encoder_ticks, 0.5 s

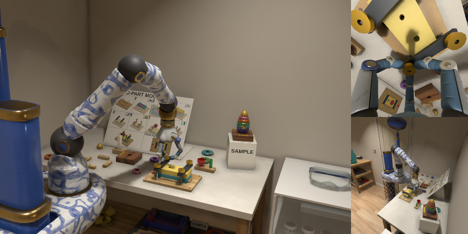R joints 68 37 51 109 -36 53 -111, 442 -208 65, 0 0 -100, -39 92 0, 24, tips 0 -21 133, 17 10 133, -17 10 133. Torso joints 534. Base. Camera -926 -797 708, 89 36 -29, 39 -92 4
2820,2463,2632,3286,1637,2646,781,24,0,-21,133,17,10,133,-17,10,133,534,0,0,2048

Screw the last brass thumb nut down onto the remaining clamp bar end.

2688,2393,2443,3287,1789,2592,1417,5,0,-4,122,-4,-2,116,3,-2,117,534,0,0,2048
